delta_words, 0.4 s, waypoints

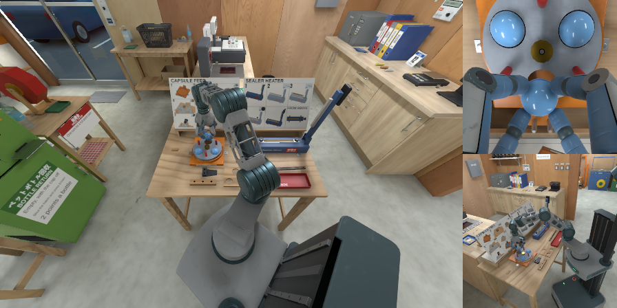R -142 631 681, 0 100 -1, -70 1 71, 41, tips 0 -31 157, 30 0 157, 0 29 157, -30 0 157. Base. Head -52 50. Camera 743, 0 77 64, 100 0 0

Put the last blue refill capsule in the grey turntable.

R left 2 down 18 away 4 tipaway 1 close 15t500502499i495499498m500495498r505499498 B500500500 E501500
